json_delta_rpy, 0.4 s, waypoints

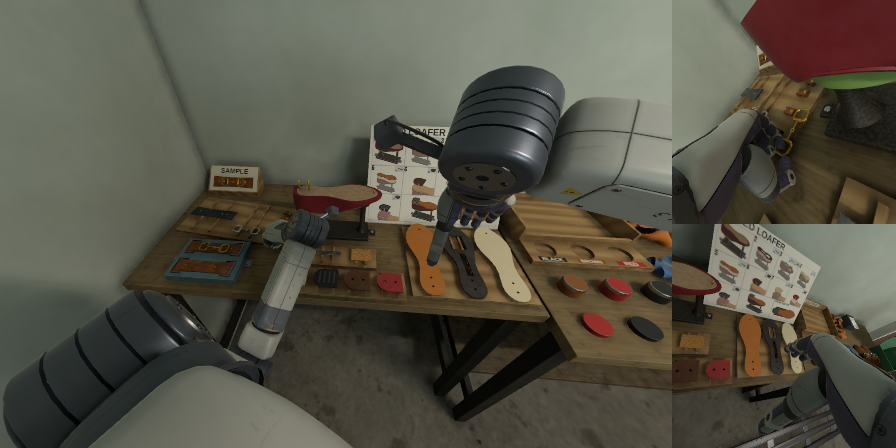R 443 83 263, 0 0 -100, 100 0 0, 96, tips 15 -12 123, 21 106 124, 4 106 125, -13 107 122, -28 104 102. L 413 475 3, 2 19 -98, -10 -98 -19, 4, tips 17 -34 106, 18 -61 108, 7 -44 74, -10 -40 66, -21 -39 60. Base. Head 38 42. Camera 116 52 532, 59 46 -66, 61 -79 0

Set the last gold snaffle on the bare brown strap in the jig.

{"right": {"position": {"x": 0.1, "y": 0.0, "z": -0.1}}, "left": {"position": {"x": 0.1, "y": -0.2, "z": -0.4}, "grip": 0.00, "thumb": {"thumb_x": 0.0, "thumb_y": -4.0, "thumb_z": 0.0}, "index": {"index_x": 0.0, "index_y": 5.0, "index_z": -0.1}, "middle": {"middle_x": 0.0, "middle_y": -0.1, "middle_z": 0.2}, "ring": {"ring_x": -0.1, "ring_y": -0.1, "ring_z": -0.9}, "little": {"little_x": 0.3, "little_y": 0.1, "little_z": 0.0}}, "base": {"forward": 0.1, "left": 0.0, "turn_left": 0.0}}
